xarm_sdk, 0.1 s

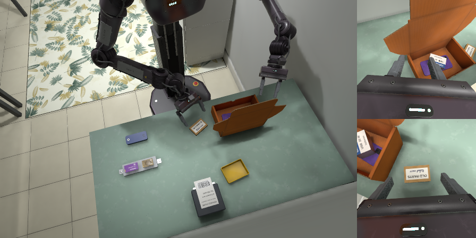R 462 -104 85, 55 16 -82, 29 -96 0, 110. L 553 229 179, 62 -50 -60, -64 -77 -1, 54. Base. Camera 889 -330 1070, -41 14 -90, 43 90 -6
right.set_servo_cartesian([461.8, -104.1, 85.2, 179.7, -35.2, 17.0])
right.set_gripper_position(850)
left.set_servo_cartesian([553.0, 228.9, 179.4, -178.8, -53.1, -40.6])
left.set_gripper_position(419)
base.move(0.0, 0.0, 0.0)

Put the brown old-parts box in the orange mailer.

right.set_servo_cartesian([468.2, -102.7, 71.1, 179.7, -35.1, 17.1])
left.set_servo_cartesian([552.7, 228.7, 179.5, -178.8, -53.1, -40.5])
base.move(0.2, 0.0, 0.0)
